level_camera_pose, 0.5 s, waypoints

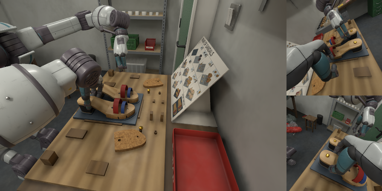R -223 378 486, -19 98 5, 10 -3 99, 51, tips 21 21 153, 29 93 154, 6 93 154. L -119 338 696, 0 100 -1, -19 1 98, 9, tips 24 -38 133, 26 -79 135, 9 -55 92. Base. Camera 463, 0 59 81, 100 0 0
R444595371481598505510497599051t500500500i500500500m500500500 L470584424500600499481501598009t500500500i500500500m500500500 B500500500

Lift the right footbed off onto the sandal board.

R444589371481598505510497599036t505549484i500467490m501482495 L470584424500600499481501598008m500500499
